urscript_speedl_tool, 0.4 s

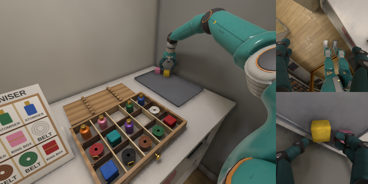R 215 412 884, 1 97 25, -98 -4 20, 55, tips 0 -37 146, 12 35 147, -12 36 147. L -170 261 -156, -1 100 0, 7 0 100, 126, tips 0 75 145, 12 -74 147, -12 -74 147. Base. Camera 1323, -1 58 81, 100 2 0

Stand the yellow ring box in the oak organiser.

speedl(in_tool([0.012, -0.002, 0.052, 0.00, 0.00, 0.00]), a=5) # right
rq_move(143) # right
set_thumb([0.000, 0.000, 0.000]) # right
set_index([0.000, 0.000, 0.000]) # right
set_middle([0.000, 0.000, 0.000]) # right
speedl(in_tool([0.000, 0.000, 0.000, 0.00, 0.00, 0.00]), a=5) # left
rq_move(0) # left
set_thumb([0.000, 0.000, 0.000]) # left
set_index([0.000, 0.000, 0.000]) # left
set_middle([0.000, 0.000, 0.000]) # left
set_base([0.000, 0.000, 0.000])
